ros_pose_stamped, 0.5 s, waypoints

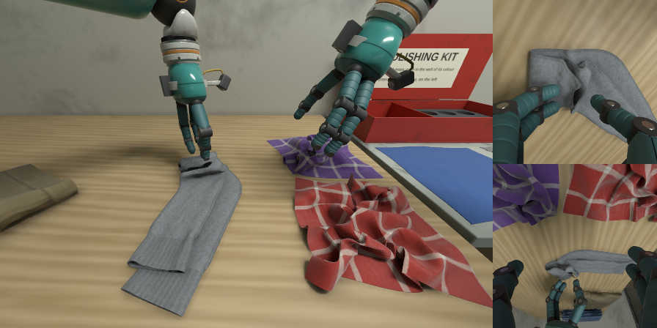R 484 -110 948, -1 48 -88, -100 0 1, 125, tips 0 -72 146, 12 71 146, -12 71 147. L 511 92 889, -15 -8 -99, -84 -51 17, 37, tips 0 28 146, 12 -26 146, -12 -26 147. Base. Head 0 33. Camera 197 0 1055, 84 0 -54, 0 -100 0
right_pose: {position: {x: 0.4836, y: -0.1098, z: 0.9482}, orientation: {x: -0.685, y: 0.686, z: 0.176, w: 0.170}}
right_gripper: {position: 0.1252}
right_thumb: {thumb_x: 0.0000, thumb_y: -0.0718, thumb_z: 0.1458}
right_index: {index_x: 0.0115, index_y: 0.0705, index_z: 0.1464}
right_middle: {middle_x: -0.0115, middle_y: 0.0705, middle_z: 0.1466}
left_pose: {position: {x: 0.5108, y: 0.0924, z: 0.8889}, orientation: {x: 0.868, y: -0.490, z: -0.046, w: 0.072}}
left_gripper: {position: 0.0365}
left_thumb: {thumb_x: 0.0000, thumb_y: 0.0275, thumb_z: 0.1455}
left_index: {index_x: 0.0115, index_y: -0.0260, index_z: 0.1463}
left_middle: {middle_x: -0.0115, middle_y: -0.0262, middle_z: 0.1466}
base: {forward: 0.0000, left: 0.0000, turn_left: 0.000}
head: {pan: 0.000, tilt: 0.576}

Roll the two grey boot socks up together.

right_gripper: {position: 0.1251}
right_thumb: {thumb_x: 0.0000, thumb_y: -0.0720, thumb_z: 0.1452}
right_index: {index_x: 0.0115, index_y: 0.0711, index_z: 0.1467}
right_middle: {middle_x: -0.0115, middle_y: 0.0705, middle_z: 0.1467}
left_pose: {position: {x: 0.5535, y: 0.1121, z: 0.8829}, orientation: {x: 0.864, y: -0.487, z: -0.065, w: 0.110}}
left_gripper: {position: 0.0363}
left_thumb: {thumb_x: 0.0000, thumb_y: 0.0279, thumb_z: 0.1453}
left_index: {index_x: 0.0115, index_y: -0.0264, index_z: 0.1464}
left_middle: {middle_x: -0.0115, middle_y: -0.0261, middle_z: 0.1467}
